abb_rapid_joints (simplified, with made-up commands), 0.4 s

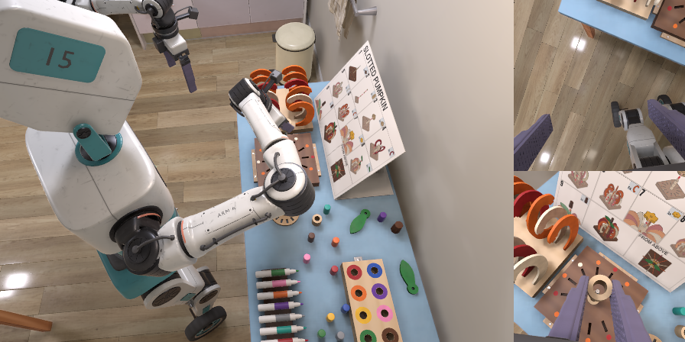R joints 107 19 -102 100 -105 77 -96, 545 -37 239, 50 0 -87, 0 -100 0, 29. L joints 117 64 -95 117 -70 102 -124, 371 280 298, 0 0 -100, 1 -100 0, 128. Torso joints 395. Base. Camera 136 -567 1138, 24 43 -87, 82 -56 -6
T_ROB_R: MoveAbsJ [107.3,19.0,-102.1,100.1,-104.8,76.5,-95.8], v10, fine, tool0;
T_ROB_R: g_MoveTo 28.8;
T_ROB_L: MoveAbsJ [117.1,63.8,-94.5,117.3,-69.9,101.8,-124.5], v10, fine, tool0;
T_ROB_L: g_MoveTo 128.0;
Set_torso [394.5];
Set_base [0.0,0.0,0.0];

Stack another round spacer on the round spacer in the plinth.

T_ROB_R: MoveAbsJ [105.3,18.8,-103.6,100.3,-107.4,75.1,-94.3], v60, fine, tool0;
T_ROB_R: g_MoveTo 0.0;
Set_base [-0.1,0.0,0.0];
